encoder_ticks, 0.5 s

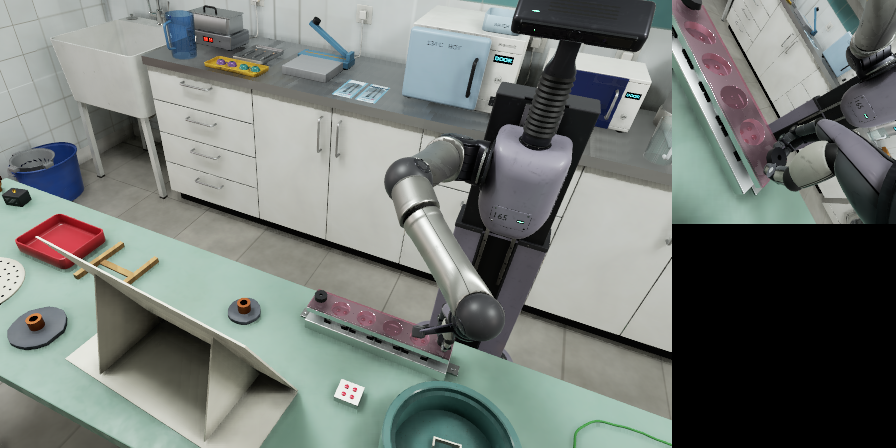R joints 107 14 62 67 133 108 30, 470 -53 77, 1 1 -100, -96 -29 -1, 19, tips 14 24 104, 20 55 105, 5 56 105, -9 35 48. Torso joints 726. Base. Camera 1072 -44 765, -74 -30 -61, -42 91 5
3261,2206,2757,2813,3557,3274,2384,19,14,24,104,20,55,105,5,56,105,-9,35,48,726,0,0,2048

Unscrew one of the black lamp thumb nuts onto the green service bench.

3427,2160,2649,3109,3272,3134,1776,4,13,41,99,19,47,102,5,46,101,-9,36,47,726,0,0,2048
